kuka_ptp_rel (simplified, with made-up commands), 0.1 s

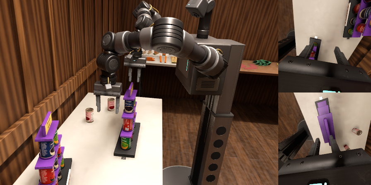R joints 124 -15 -102 88 -69 33 -64, 419 110 370, 1 0 -100, 99 -17 0, 32. L joints 123 40 -128 97 -71 23 44, 541 360 312, 0 0 -100, 99 -16 0, 69. Torso joints 752. Base. Camera 489 1242 750, -8 -92 -37, -100 7 6

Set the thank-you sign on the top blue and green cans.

R: PTP_REL {A1 0.13, A2 0.74, A3 2.66, A4 4.48, A5 -0.25, A6 -1.05, A7 4.29}
L: PTP_REL {A1 -0.11, A2 -0.09, A3 -0.04, A4 -0.22, A5 0.04, A6 0.04, A7 -0.12}
